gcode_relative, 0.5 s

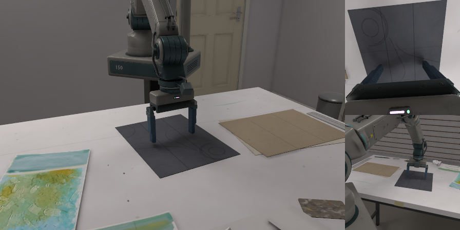R 618 347 24, 4 4 -100, 75 -66 0, 110. Camera 1333 607 390, -87 -32 -38, -35 94 1

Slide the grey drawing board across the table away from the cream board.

G91 G1 X3.9 Y4.2 Z-6.5
